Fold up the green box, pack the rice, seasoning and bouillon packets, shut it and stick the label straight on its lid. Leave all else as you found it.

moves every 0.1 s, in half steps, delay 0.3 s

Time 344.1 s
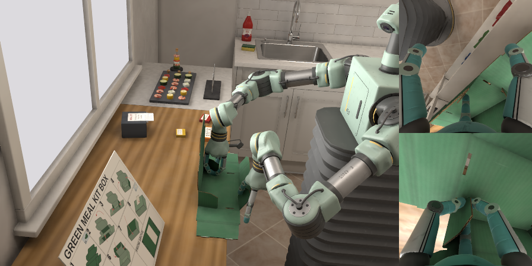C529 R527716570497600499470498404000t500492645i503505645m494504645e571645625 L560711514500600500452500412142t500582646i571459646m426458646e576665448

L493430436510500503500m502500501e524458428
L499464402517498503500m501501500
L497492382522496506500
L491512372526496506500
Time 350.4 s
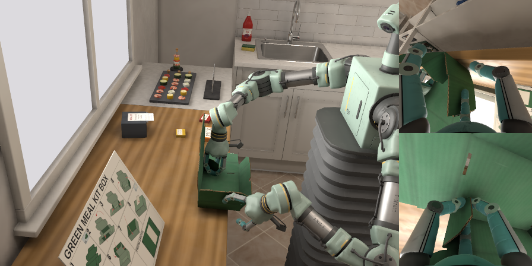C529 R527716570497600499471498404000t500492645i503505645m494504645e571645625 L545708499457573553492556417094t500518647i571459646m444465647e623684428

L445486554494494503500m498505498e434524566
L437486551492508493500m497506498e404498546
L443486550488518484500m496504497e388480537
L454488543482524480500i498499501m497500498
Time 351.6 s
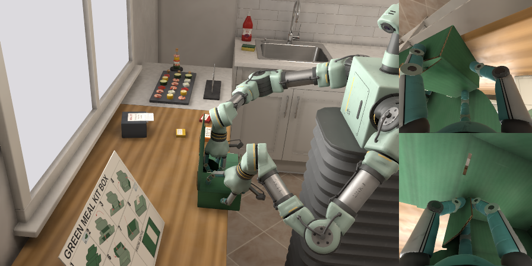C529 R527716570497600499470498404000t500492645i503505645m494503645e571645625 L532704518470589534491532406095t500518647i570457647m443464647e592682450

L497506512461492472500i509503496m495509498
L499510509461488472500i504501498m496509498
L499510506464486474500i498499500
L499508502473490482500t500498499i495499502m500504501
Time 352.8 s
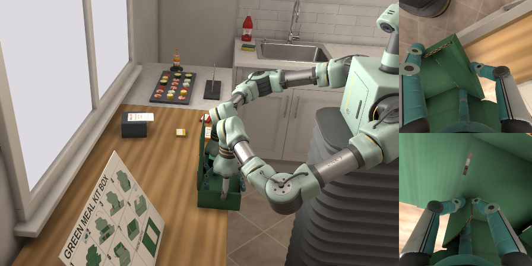C529 R527716570497600499471498404000t500492645i503505645m494503645e571645625 L532705521497600494498493400094t500517646i572458646m449461649e566660465

L514544508473504475500t500503503i500502501e479486555
L515530506471492483500t500503503i500502501m488507496e472464544
L512514503476482493500t500500501i500502501m489507495
L513502498484474500500t500497498i498501501m493508496
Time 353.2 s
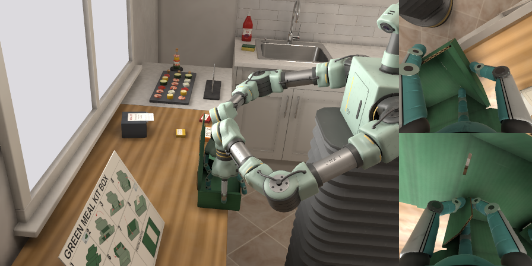C529 R527716570497600499471498404000t500492645i503505645m494503645e571645625 L533709521506599488492488401095t500518647i571459646m446463648e566661468

L511500497486472504500t500494496i496499501m500508499
L510496499487470506500t500496497i498497500m511500504
L512496500489472507500t500495497i498495499m512495505
L512498503490470508500t500496497i497493499
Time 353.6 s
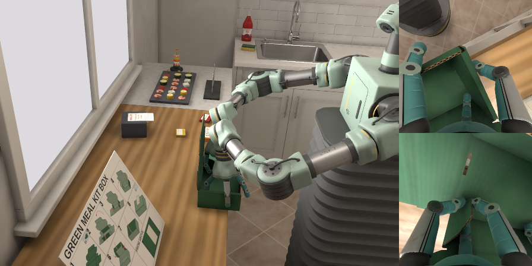C529 R527716570497600499471498404000t500492645i503505645m494504645e571645625 L536711521512596475501475403101t500520648i572461647m434469643e562655474

L513498501490470508500t500494497i496493499m506499502
L515498502490472508500t500494497i497494499
L515500502492472507500t500494498i497496500
L513502501492474507500
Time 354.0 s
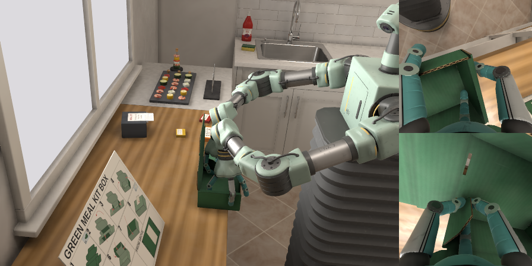C529 R527716570497600499471498404000t500492645i503505645m494503645e571645625 L538711520512595471518470406096t500517646i571458646m444462647e560652474

L514504499494474506500
L515506497493474508500
L514506492494474506500
L512506488494476506500t500505502i501506502
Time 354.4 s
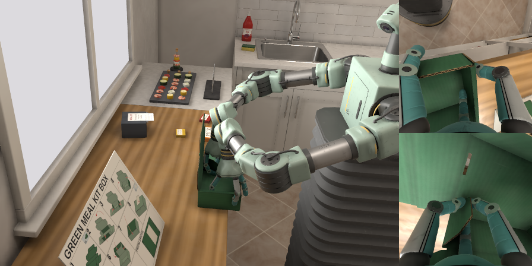C529 R527716570497600499471498404000t500492645i503505645m494503645e571645625 L541710519511594469532467411094t500515645i571456645m446461647e559649473

L507506483495480504500t500507504i501509503
L505506484t500509504i501512503
L500504484496490500500t500503502i498509503
Lt500498499i495503502
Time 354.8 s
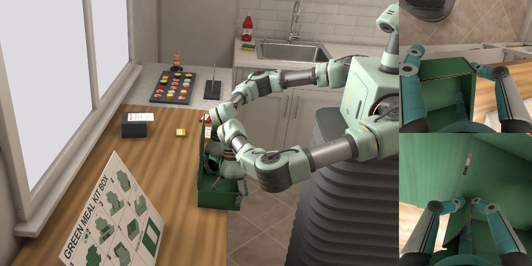C529 R527716570497600499471498404000t500492645i503505645m494504645e571645625 L543711519511595469544468416100t500517646i572458646m445452645e559647471

Lt500495497i496493499
hold
hold
L500506488i503491497
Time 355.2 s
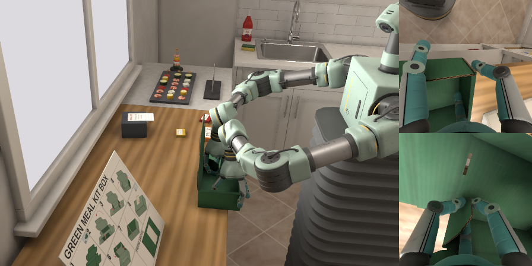C529 R527716570497600499471498404000t500492645i503505645m494504645e571645625 L543711518511594469546468418099t500520648i571467649m447448644e559647471

Li505490496
L495504493499502497500i506489495e504512500
L489502496503516495500
L481500501507528492500i500498500
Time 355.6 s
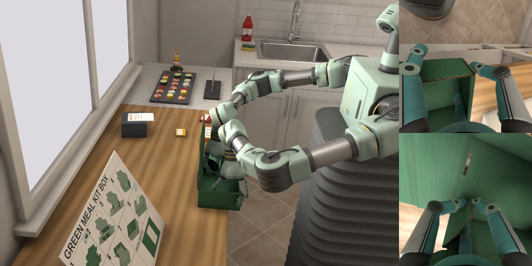C529 R527716570497600499471498404000t500492645i503505645m494504645e571645625 L543711518510594469546468417100t500517646i571459647m447448644e559647471

L479498504508534491500i496505503
L478492506511536490500
L477486507512534488500t500500501i497504502
L476472505516526484500
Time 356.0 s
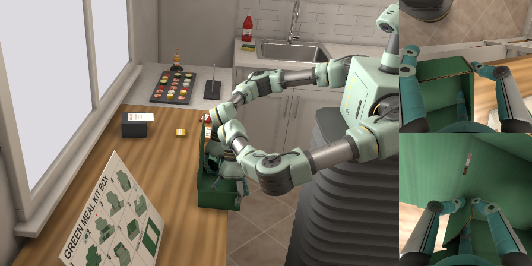C529 R527716570497600499471498404000t500492645i503505645m494504645e571645625 L541711518509595470535469412101t500517646i575451643m447458647e560649470

L477458500519516476500
L487450499513498473500
L500452504503482474500
L512464512495468481500
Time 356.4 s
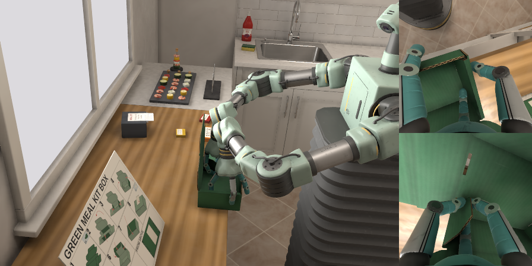C529 R527716570497600499471498404000t500492645i503505645m494504645e571645625 L538708520511596476515474404094t500517647i572456646m448463648e560650471

L516476516491462488500e488470516
L515486518492458498500t500499499m500502500
L512494519494458503500t500500499
L508498514497468505500
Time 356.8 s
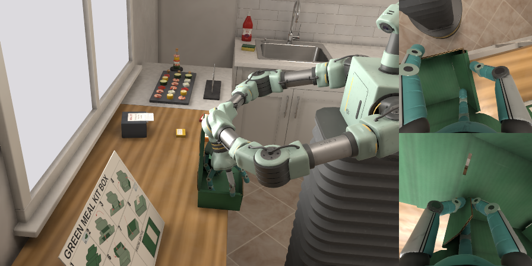C529 R527716570497600499471498404000t500492645i503505645m494504645e571645625 L538700521527594481521475406095t500518647i572456646m447462647e558643471

hold
hold
L500500500500498500500
hold
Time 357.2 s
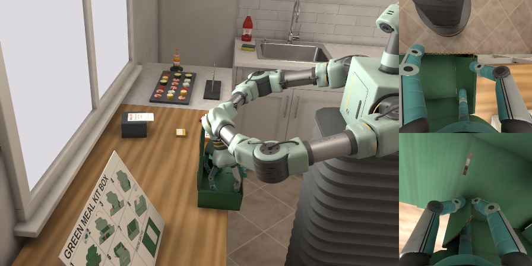C529 R527716570497600499471498404000t500492645i503505645m494504645e571645625 L541699524530594484542472413095t500517646i572456646m447462647e557640472

hold
L498508496
L496516491
L497524489
L500526493t500500501
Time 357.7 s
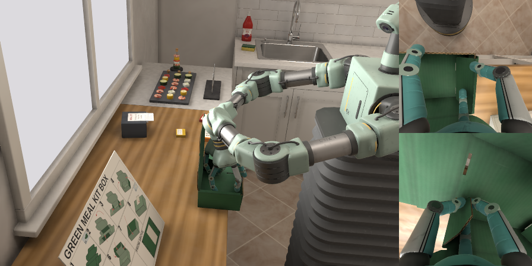C529 R527716570497600499471498404000t500492645i503505645m494504645e571645625 L541699524529594485543473414095t500517646i572456646m447462647e557640472

L501528494498504499500t500501502
L501532494498510499500t500502504
L501532494498514499500m502502501
L501534494500514500500t500505505m503500501
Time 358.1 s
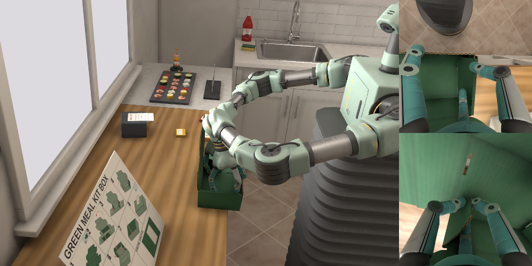C529 R527716570497600499471498404000t500492645i503505645m494504645e571645624 L541700523529594485543473414094t500516645i572456646m448462647e557641471

L502540492500514500500t500507505
L502544492502512501500t500509505
L503544490t500510504
L503544488503506499500
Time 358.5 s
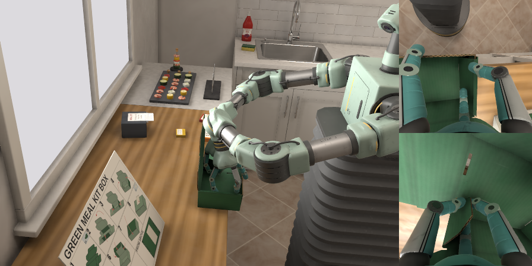C529 R527716570497600499471498404000t500492645i503505645m494504645e571645624 L541700524529594482538471412092t500515646i572456646m449464648e557641473

L504544486
Lt500507503
Lt500506503
Lt500505503
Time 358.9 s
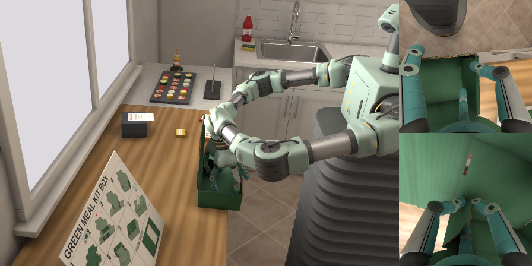C529 R527716570497600499471498404000t500492645i503506645m493504645e571645624 L541701525527594479533471410093t500518647i572456646m450463648e557641475

Lt500503504
L503536488t500500504
L502514497503500499500t500497503
L502490504502498501500t500497503e499498497
L509486501504486500500t500499503
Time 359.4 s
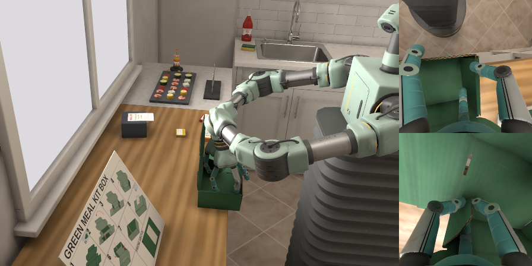C529 R527716570497600499471498404000t500492645i503506645m493504645e571645624 L541701524528594479533470410093t500517645i572456646m450463648e557641475

L515486495507478500500t500502502
L513492486509490496500t500505499
L503498483508514493500t500503498
L496502484508532491500
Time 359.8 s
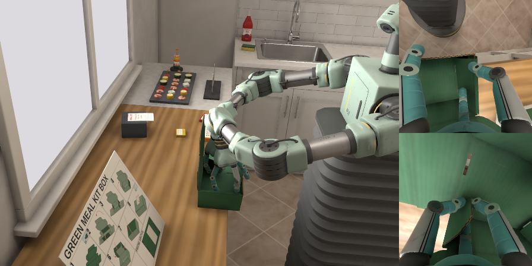C529 R527716570497600499471498404000t500492645i503505645m494504645e571645625 L542699524528594479535470411091t500515649i572456646m450463648e556640475

L492504486508540491500
L491508488507540495500t500499499
L488514488508540502500
L485520489508538510500e514538492
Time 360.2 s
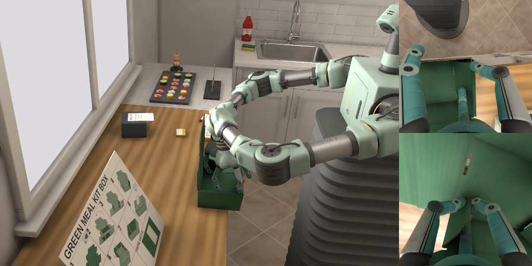C529 R527716570497600499471498404000t500492645i503505645m494504645e571645625 L543699522530594483531473409094t500518647i572456646m451462648e557641470

L483526490508536514500e519550491
L479534497506530517500e520554498
L473540503503522518500
L473546510496516514500
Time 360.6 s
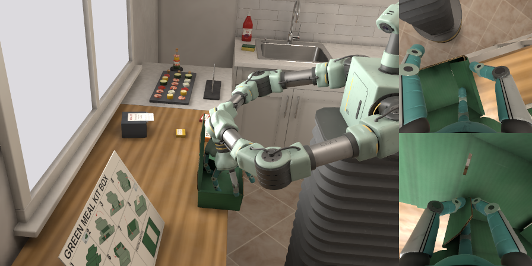C529 R527716570497600499471498404000t500492645i503505645m494504645e571645625 L541701520526595481509478403093t500517646i572456646m451463648e558644469

L481546512490508508500
L492534509488496505500
L501516505489484503500
L506504501491476504500t500499500
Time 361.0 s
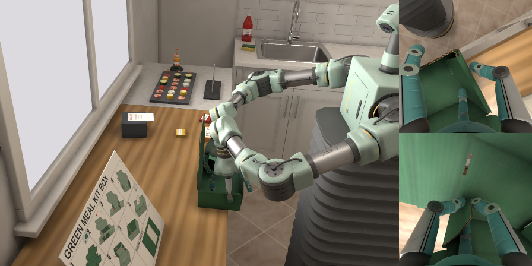C529 R527716570497600499471498404000t500492645i503505645m494504645e571645625 L537707520513597480495481402093t500517646i572456646m451463648e562653470

L509500501491474504500
L511500502490474506500t500498500m501501500
L512498500489472507500t500497500
L513498501490472508500t500496499
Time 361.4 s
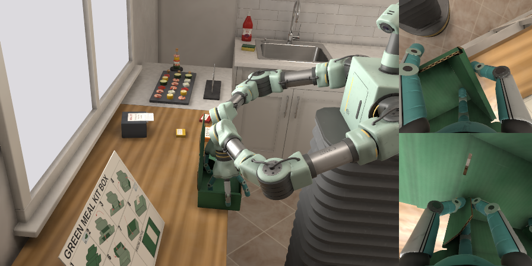C529 R527716570497600499471498404000t500492645i503505645m494504645e571645625 L536711521512596475501475403094t500518647i573457645m450463648e561654473

L514498499490470508500e496490502
L514500499490472508500
L514502499492474507500
L514502496493476508500t500501499
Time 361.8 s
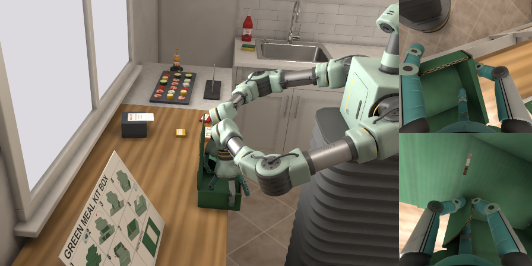C529 R527716570497600499471498404000t500492645i503505645m494504645e571645625 L539711520512595471517470406094t500517647i573457646m451462648e560651474

L515504495493476508500i499499500m502506501
L513504489493476508500t500500498i500499500m503508501
L512504484494476506500i501500500
L509502480495478504500t500497498i502500499
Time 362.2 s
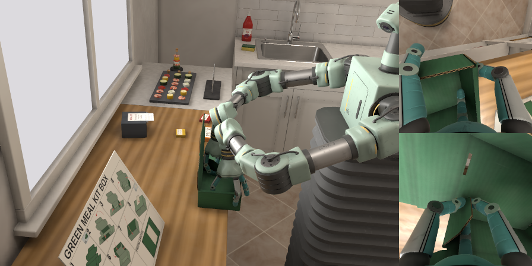C529 R527716570497600499471498404000t500492645i503505645m494504645e571645625 L541711520512594469532467411096t500518647i573457646m450457647e560650473

L506504478496482502500t500497499
L503504479496486502500
L501504478496488502500t500501501i500501500
Lt500502502i499502501
